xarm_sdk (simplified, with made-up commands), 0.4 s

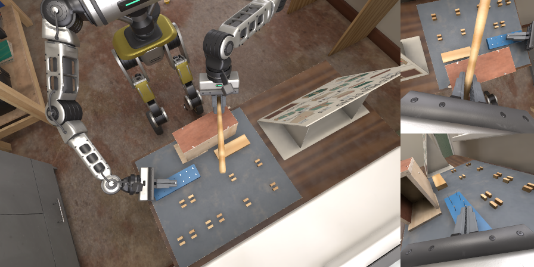R 608 -173 42, 38 84 -40, 91 -41 0, 1. L 499 76 210, 34 -16 -93, -46 -89 -1, 12. Base. Camera 754 -88 806, -33 11 -94, 47 88 -6
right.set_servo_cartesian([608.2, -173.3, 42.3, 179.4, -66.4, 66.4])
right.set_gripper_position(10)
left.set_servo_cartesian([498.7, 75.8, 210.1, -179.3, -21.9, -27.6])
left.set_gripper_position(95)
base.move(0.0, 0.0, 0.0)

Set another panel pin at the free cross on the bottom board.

right.set_servo_cartesian([606.9, -173.4, 61.4, 179.7, -65.8, 66.7])
right.set_gripper_position(0)
left.set_servo_cartesian([498.8, 75.7, 210.9, -179.3, -21.9, -27.6])
left.set_gripper_position(0)
base.move(0.1, 0.0, 0.0)
